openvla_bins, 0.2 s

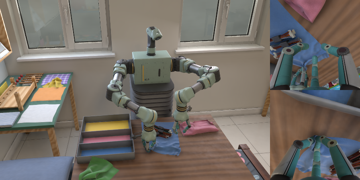R 81 355 1372, 2 89 46, 21 -45 87, 0, tips 0 -6 148, 8 4 148, -1 9 146. L 274 246 1405, 2 88 47, 95 13 -28, 40, tips 0 28 147, 24 -14 147, -24 -14 146. Base. Camera 973, -2 -88 -47

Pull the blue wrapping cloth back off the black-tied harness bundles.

128 129 128 129 128 128 64 128 128 128 128 128 128 128 128 128 128 128 128 128 128 128 71 128 128 128 128 128 128 128 128 128 128 128 128
